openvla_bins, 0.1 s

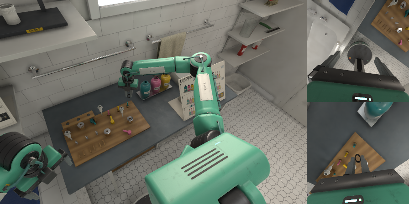R -154 -46 1050, -9 63 77, 99 11 2, 18. L -316 240 528, -8 63 77, 54 -63 56, 110. Base. Camera 957, 8 -63 -78

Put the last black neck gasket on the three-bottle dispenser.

140 114 136 129 122 119 40 128 128 128 128 128 128 255 128 128 128
